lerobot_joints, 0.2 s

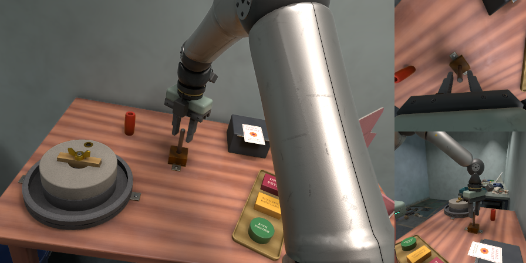R joints -22 44 -7 84 6 53 43, 610 174 892, 0 0 -100, -50 -87 1, 34. Torso joints 508. Camera -54 196 1363, 82 -7 -56, 4 -98 18
{"j1.pos": -21.8, "j2.pos": 43.8, "j3.pos": -7.2, "j4.pos": 84.3, "j5.pos": 6.0, "j6.pos": 52.5, "j7.pos": 42.6, "grip.pos": 31, "t1.pos": 507.6}

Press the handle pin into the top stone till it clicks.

{"j1.pos": -21.7, "j2.pos": 44.3, "j3.pos": -7.1, "j4.pos": 84.5, "j5.pos": 6.1, "j6.pos": 51.8, "j7.pos": 42.6, "grip.pos": 31, "t1.pos": 507.7}
